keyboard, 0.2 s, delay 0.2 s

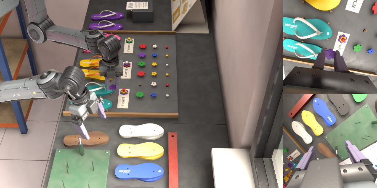R -182 1075 983, 24 97 -5, -49 8 -87, 94. L -139 1190 1313, 0 100 0, 100 0 1, 29. Base. Camera 2080, -1 69 73, 100 1 0

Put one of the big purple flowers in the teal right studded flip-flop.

L> a15 f4 s12 e1 x5
